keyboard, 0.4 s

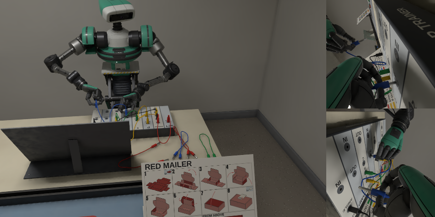R -382 771 1448, 23 66 -72, 96 -2 29, 2, tips 18 34 106, 18 58 107, 6 45 63, -10 43 56, -22 42 51. L -218 832 1464, 6 47 -88, 99 10 12, 1, tips 15 -34 106, 19 -56 108, 6 -45 63, -10 -43 56, -22 -42 51. Base. Camera 924, 0 48 88, 100 0 0

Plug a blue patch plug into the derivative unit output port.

R> x2 L> f13 x1
